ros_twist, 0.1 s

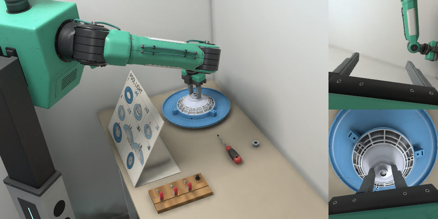R 618 -315 89, 0 -1 -100, -35 -94 1, 39. L 412 -59 407, 57 -78 27, 14 -23 -96, 110. Base. Camera -864 -1083 1202, 69 44 -58, 47 -88 -10

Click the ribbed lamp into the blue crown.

right_twist: {linear: {x: 0.000, y: 0.000, z: 0.000}, angular: {x: 0.00, y: 0.00, z: 0.00}}
right_gripper: {position: 0.000}
left_twist: {linear: {x: 0.004, y: -0.002, z: -0.002}, angular: {x: 0.00, y: 0.00, z: 0.00}}
left_gripper: {position: 0.110}
cmd_vel: {linear: {x: 0.000, y: 0.000}, angular: {z: 0.00}}
